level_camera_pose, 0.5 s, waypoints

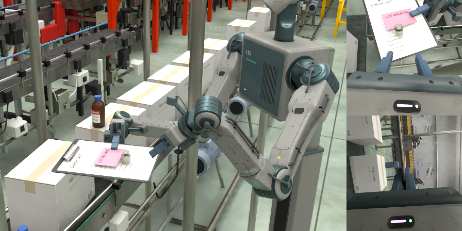R -168 666 1300, 0 0 -100, 1 -100 0, 5. L -21 598 1178, -60 71 37, 53 1 85, 51. Camera 1178, 1 39 92, 100 -3 0
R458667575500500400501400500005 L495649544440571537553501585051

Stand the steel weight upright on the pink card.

R466668569517499401500400501000 L494650545441571538553500585051
